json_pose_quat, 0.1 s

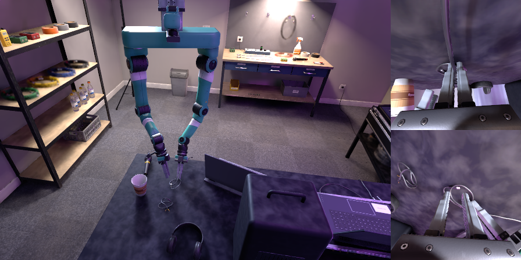R 282 -56 69, 33 22 -92, -93 24 -28, 24. L 257 16 19, 68 -18 -71, 26 97 0, 4. Base. Camera 1301 -33 1097, -82 11 -56, 12 99 3
{"right": {"position": [0.282, -0.056, 0.069], "rotation": [0.203, -0.616, 0.761, -0.019], "gripper": 0.024}, "left": {"position": [0.257, 0.016, 0.019], "rotation": [0.378, 0.121, 0.916, -0.051], "gripper": 0.004}, "base": [0.000, 0.000, 0.000]}

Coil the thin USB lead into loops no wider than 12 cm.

{"right": {"rotation": [0.189, -0.805, 0.558, -0.073]}, "left": {"position": [0.254, 0.017, 0.019], "rotation": [0.376, 0.121, 0.917, -0.050], "gripper": 0.000}}
